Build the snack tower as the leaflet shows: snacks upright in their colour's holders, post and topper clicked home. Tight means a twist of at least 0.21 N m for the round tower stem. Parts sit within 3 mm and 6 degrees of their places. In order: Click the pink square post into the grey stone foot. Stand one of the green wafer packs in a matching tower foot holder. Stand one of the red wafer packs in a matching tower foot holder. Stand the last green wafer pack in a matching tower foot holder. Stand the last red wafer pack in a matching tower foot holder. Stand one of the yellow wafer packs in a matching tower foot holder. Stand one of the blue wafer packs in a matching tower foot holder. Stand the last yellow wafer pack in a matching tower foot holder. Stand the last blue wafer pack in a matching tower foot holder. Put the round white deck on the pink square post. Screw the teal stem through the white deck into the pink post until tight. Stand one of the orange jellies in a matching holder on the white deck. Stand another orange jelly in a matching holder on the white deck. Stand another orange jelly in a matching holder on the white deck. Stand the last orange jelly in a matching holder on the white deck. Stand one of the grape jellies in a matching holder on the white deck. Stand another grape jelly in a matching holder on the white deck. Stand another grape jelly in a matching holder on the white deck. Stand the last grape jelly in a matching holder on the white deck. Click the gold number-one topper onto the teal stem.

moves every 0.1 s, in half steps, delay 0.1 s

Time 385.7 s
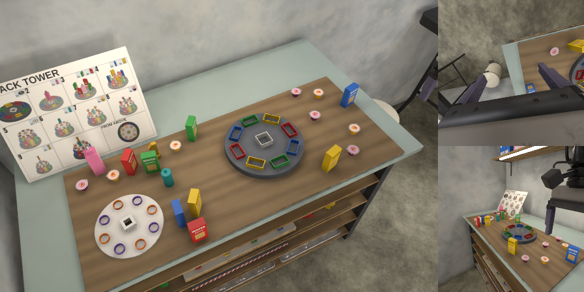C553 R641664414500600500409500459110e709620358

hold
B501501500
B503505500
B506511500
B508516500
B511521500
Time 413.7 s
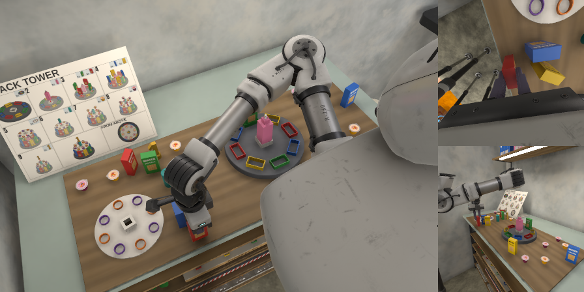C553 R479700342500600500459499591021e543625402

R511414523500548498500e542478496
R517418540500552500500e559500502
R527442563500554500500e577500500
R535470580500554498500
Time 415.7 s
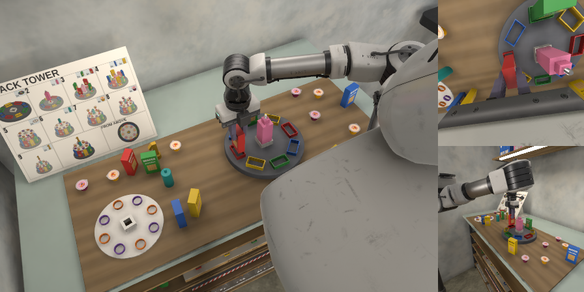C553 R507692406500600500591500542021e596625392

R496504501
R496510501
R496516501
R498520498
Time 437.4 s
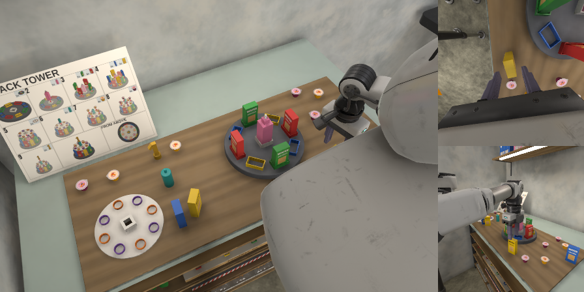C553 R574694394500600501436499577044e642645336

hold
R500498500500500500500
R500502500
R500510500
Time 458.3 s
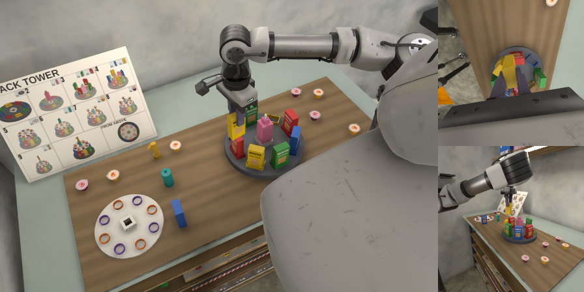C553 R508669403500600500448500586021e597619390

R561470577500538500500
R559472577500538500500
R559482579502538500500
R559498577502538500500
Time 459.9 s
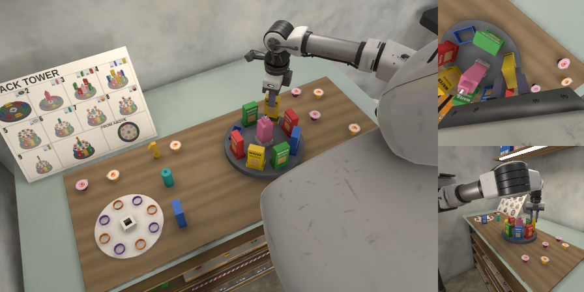C553 R536692438500600500534500594021e609629385

R501504496500502500500
R503510494
R501518496
R500522500
R500520500
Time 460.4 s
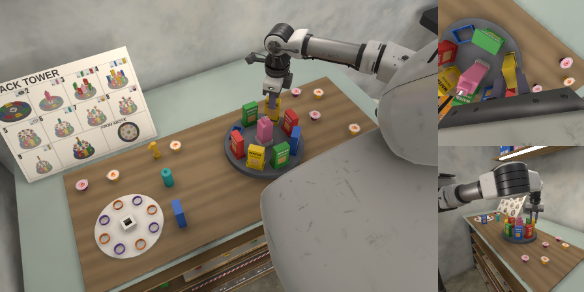C553 R536694437500600500535500594021e609629385

R502516500
R502512500
R500506500500500500513
hold
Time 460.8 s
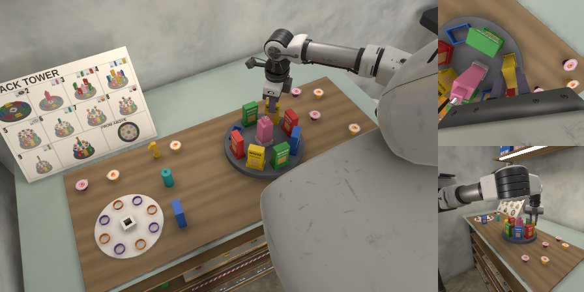C553 R536698437500600500535500594021e609631385

R500500500
hold
hold
hold
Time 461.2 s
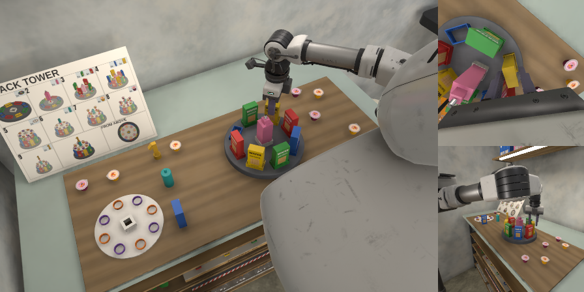C553 R536698437500600500535500594034e609631385

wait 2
R500486500
R498466500
R497440496500506500500
R490420489500512500510
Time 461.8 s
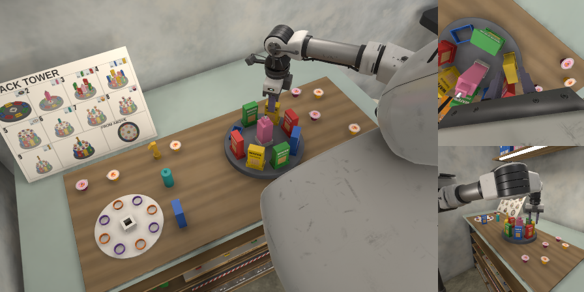C553 R536693437500600500535500593034e609630385

R476416473500516500500
R460430455498518500500
R447458436498522500500
R438486426500522500500e481492511
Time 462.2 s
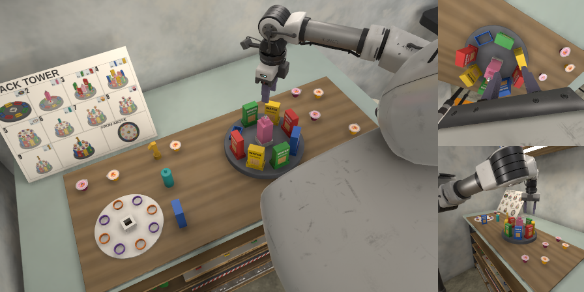C553 R530677429500600500547500588044e607620383

R435506420500522500500e479514521
R435518422498522500500e473510524
R435522422498520500500
R435522422498520500500
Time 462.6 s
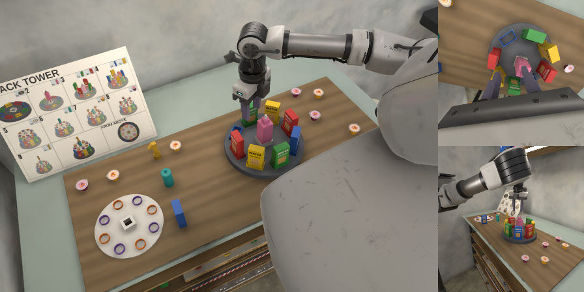C553 R515678413500600500561500579044e603620386

R435522422500522500500e454508530
R435522424500522500500e448522537
R435522424498522500500e440508532
R435520422498522500500e433494527
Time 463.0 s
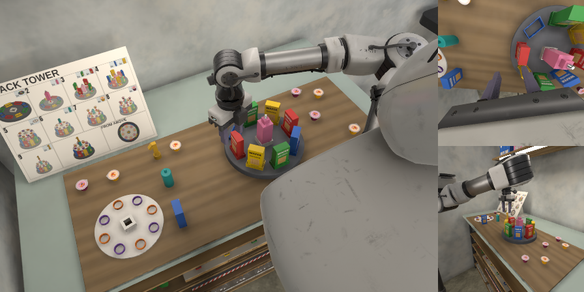C553 R501683396500600500573500568044e592620393

R435520422500522500500
R435522424500522500500e418494523
R435520424500522500500e415522529
R435520422500522502500e409526526
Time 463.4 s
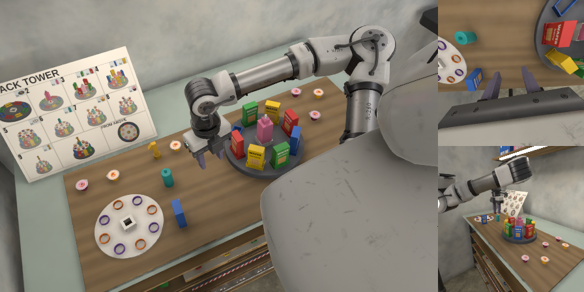C553 R487688379501600500584499555044e576619398

R435522422500522502500
R435522424500520500500
R441518433500518500500
R450514442498516502500
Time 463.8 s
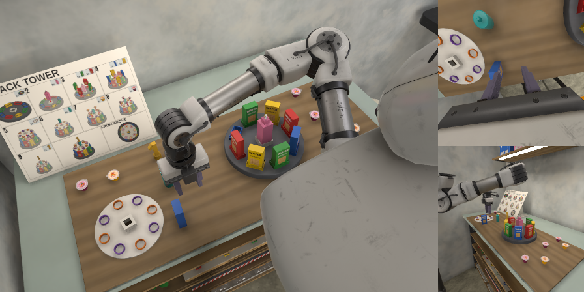C553 R472692362501600500591499541044e554621402

R466510458498512502500
R478506475500506500500
R490502489500502500500
hold
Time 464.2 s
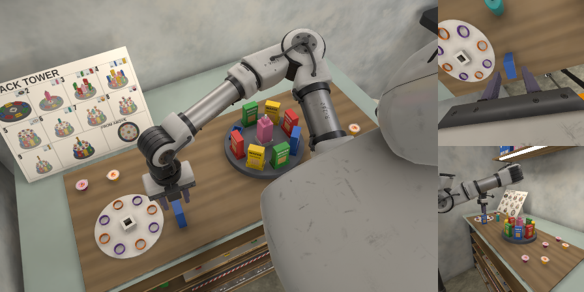C553 R466694354501600500594499534044e541620401

R500500500
hold
R500502500
R500512500
R502522498
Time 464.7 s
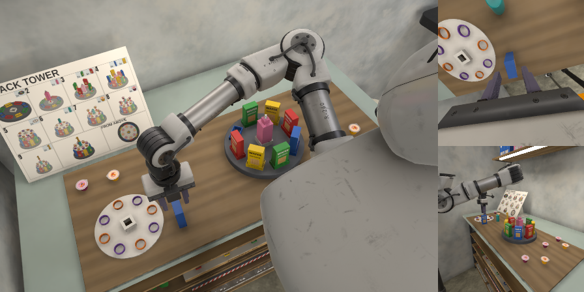C553 R465695354500600500594500534044e541620401

R502534498
R500538500
R500532500
R500520500
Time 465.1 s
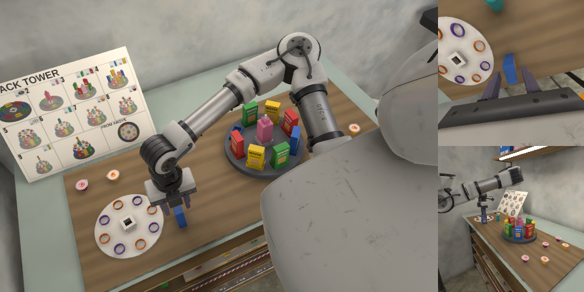C553 R466701353500600500594500534044e539623401

R500508500
R500502500
R500500500500500500474
hold
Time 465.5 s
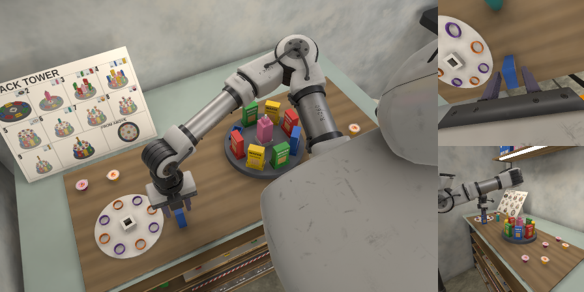C553 R466704353500600500594500534044e539624401

hold
hold
hold
hold
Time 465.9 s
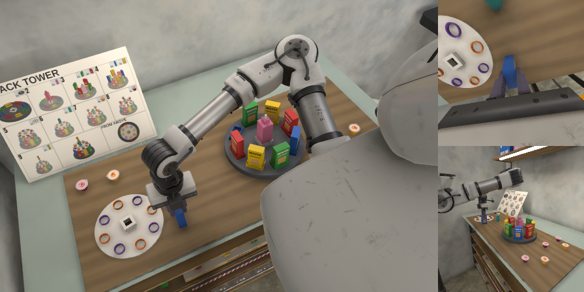C553 R466704353500600500594500534021e539624401

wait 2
R503488506500502500505
R508474513
R521462536500508500500
R534456560500516500500e573486502
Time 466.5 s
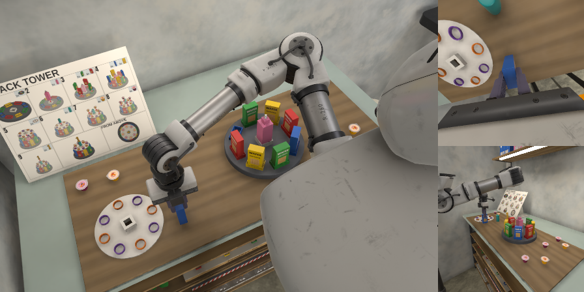C553 R467700355500600500594500533021e541623401

R544456575500520500500
R547458578500520500500
R547458580500520498500
R545458581500520498500
